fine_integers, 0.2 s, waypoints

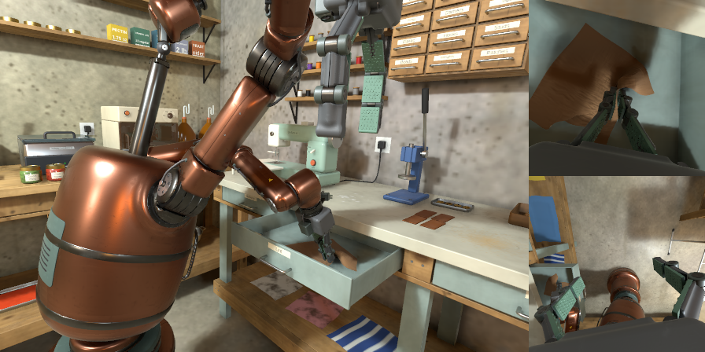R 103 -711 1183, 0 0 -100, -97 -26 0, 138. L 517 -422 788, 47 -5 -88, -10 -99 0, 6. Camera -198 -889 1200, 67 72 -20, 74 -68 4
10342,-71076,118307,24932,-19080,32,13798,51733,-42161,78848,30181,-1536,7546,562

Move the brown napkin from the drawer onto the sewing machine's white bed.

10330,-71176,118359,24990,-19057,-72,13800,50247,-40827,81848,30224,-1547,7513,633
